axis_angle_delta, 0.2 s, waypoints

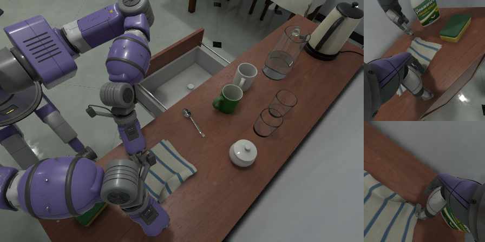R 646 145 898, -21 3 -98, 98 3 -21, 37, tips 15 11 124, 15 82 126, 6 43 74, -10 40 66. L 441 224 861, -14 3 -99, -96 25 15, 44, tips 15 -6 125, 16 -88 125, 6 -43 74, -10 -40 66. Camera 728 101 1545, -32 41 -85, 70 71 8

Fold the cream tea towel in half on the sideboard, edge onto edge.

right position: -1.8 -0.6 0.4; rotation: 0.06 -0.83 0.56 3.8; gripper: 3.7; thumb: 0.0 0.0 0.0; index: 0.0 0.0 0.0; middle: 0.0 0.0 0.0; ring: 0.0 0.0 0.0
left position: 0.0 0.0 -0.1; rotation: 0.39 0.92 -0.07 0.3; gripper: 4.4; thumb: 0.0 0.0 0.0; index: 0.0 0.0 0.0; middle: 0.0 0.1 0.0; ring: 0.0 0.0 0.0
